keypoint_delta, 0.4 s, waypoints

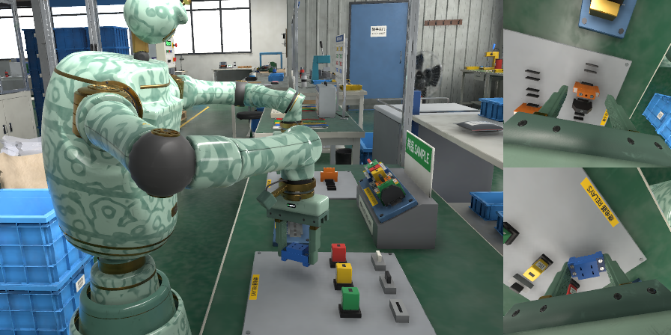R 79 385 782, 0 100 -1, -84 1 55, 57. L 114 359 1309, 0 100 1, -100 0 8, 70. Base. Camera 427, -1 26 97, 100 3 0

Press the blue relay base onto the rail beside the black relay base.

R512501654500500529498499475 L500500500 B500500500
